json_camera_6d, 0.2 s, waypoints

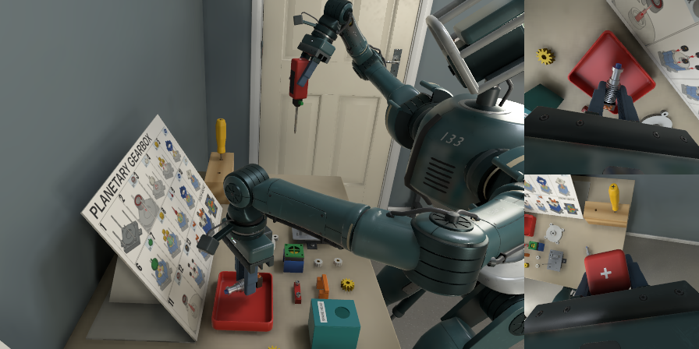R 100 -268 1086, -50 83 24, -35 -45 82, 42. L -30 203 725, -3 89 46, -52 -41 75, 21. Base. Camera 576, 3 -88 -47
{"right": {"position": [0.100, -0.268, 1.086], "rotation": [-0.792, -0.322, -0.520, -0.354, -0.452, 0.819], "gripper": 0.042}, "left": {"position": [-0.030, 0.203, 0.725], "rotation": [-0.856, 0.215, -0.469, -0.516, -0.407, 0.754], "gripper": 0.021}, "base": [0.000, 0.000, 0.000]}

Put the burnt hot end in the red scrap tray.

{"right": {"position": [0.100, -0.270, 1.085], "rotation": [-0.787, -0.319, -0.528, -0.362, -0.453, 0.815], "gripper": 0.032}, "left": {"position": [-0.031, 0.217, 0.732], "rotation": [-0.862, 0.213, -0.460, -0.506, -0.412, 0.758], "gripper": 0.013}, "base": [0.001, 0.000, 0.000]}
